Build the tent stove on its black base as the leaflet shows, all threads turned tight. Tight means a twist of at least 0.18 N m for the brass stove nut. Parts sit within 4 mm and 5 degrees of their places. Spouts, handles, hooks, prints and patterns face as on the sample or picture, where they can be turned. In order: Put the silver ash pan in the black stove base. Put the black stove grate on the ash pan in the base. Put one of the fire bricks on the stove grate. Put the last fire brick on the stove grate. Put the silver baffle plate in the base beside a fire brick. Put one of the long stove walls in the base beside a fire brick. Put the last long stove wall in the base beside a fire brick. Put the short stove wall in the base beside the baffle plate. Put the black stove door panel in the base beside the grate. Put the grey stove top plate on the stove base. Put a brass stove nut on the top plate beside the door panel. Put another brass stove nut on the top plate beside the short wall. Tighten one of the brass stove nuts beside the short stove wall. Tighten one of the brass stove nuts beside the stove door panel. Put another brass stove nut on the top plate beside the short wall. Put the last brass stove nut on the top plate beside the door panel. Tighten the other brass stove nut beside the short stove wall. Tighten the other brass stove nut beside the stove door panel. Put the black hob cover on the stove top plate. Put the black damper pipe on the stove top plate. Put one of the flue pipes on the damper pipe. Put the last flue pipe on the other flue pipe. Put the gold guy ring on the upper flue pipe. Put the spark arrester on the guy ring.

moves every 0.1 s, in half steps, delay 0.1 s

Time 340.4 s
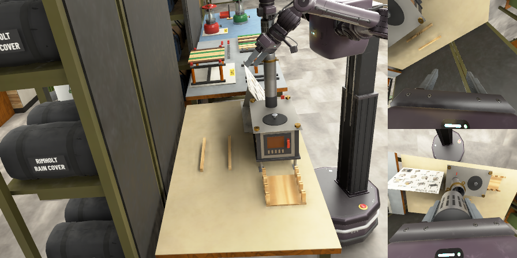C529 R569623671500600501516501401059e600552745 L538628590434574511450467420070e654597567

R499570487497494501500
R501558498498494499500
R503532503
hold
hold
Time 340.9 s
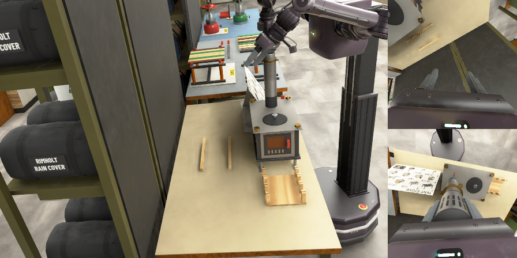C529 R569638668501600500520500402059e592557742 L537628591434574511450467420070e654597567

R505496502
R503498503
hold
hold
R500500504
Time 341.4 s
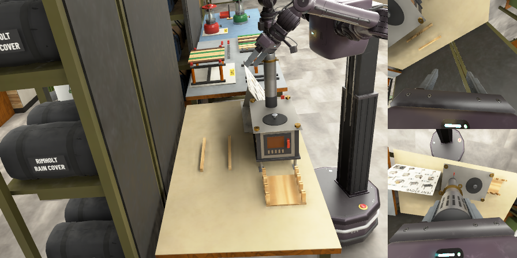C529 R569638668500600500520500402059e592557742 L538628590434574511450467420070e654597567

hold
R503498503
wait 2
R503500503
R505504502
R505512502
